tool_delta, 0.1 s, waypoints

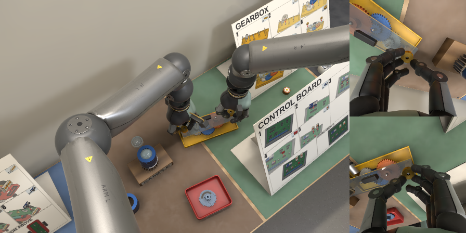R 146 892 464, -1 100 0, 100 1 10, 9, tips 0 -12 143, 23 16 146, 0 15 146, -23 1 142. L -21 891 424, 0 100 0, -64 0 -77, 12, tips 0 14 144, 23 -15 146, 0 -16 147, -23 -3 142. Base. Camera 961, -4 89 46, 100 5 0

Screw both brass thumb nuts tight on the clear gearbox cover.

R516494500500500509492t500518491i500486495m500485494r500500501 L508502501500500509490t500480490i500517494m500518493r500502499 B500500500
